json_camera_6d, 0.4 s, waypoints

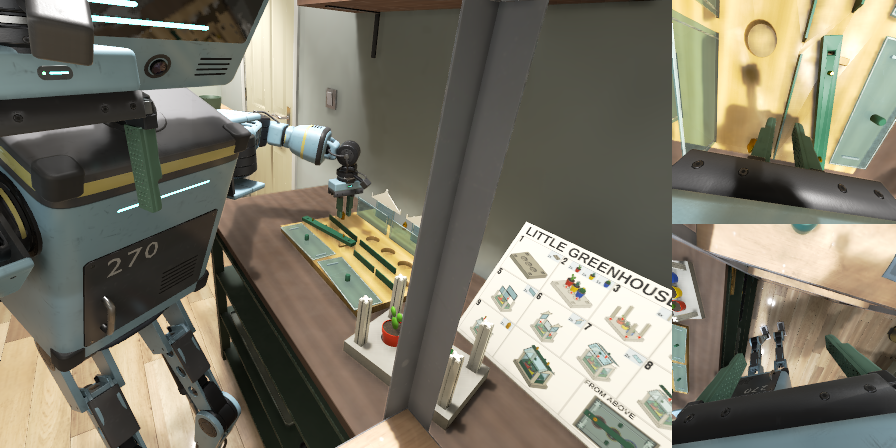R -198 -3 279, -7 89 44, -50 35 -79, 110. L 27 -37 1244, -6 89 44, -86 17 -47, 24. Base. Camera 600, 7 -89 -44
{"right": {"position": [-0.198, -0.003, 0.279], "rotation": [0.862, 0.275, -0.426, -0.503, 0.354, -0.789], "gripper": 0.110}, "left": {"position": [0.027, -0.037, 1.244], "rotation": [0.499, 0.411, -0.763, -0.864, 0.174, -0.472], "gripper": 0.024}, "base": [0.000, 0.000, 0.000]}

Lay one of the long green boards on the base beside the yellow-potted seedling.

{"right": {"position": [-0.198, -0.003, 0.279], "rotation": [0.862, 0.275, -0.426, -0.503, 0.353, -0.789], "gripper": 0.110}, "left": {"position": [0.024, 0.006, 1.263], "rotation": [0.500, 0.412, -0.762, -0.864, 0.174, -0.472], "gripper": 0.024}, "base": [0.000, 0.000, 0.000]}
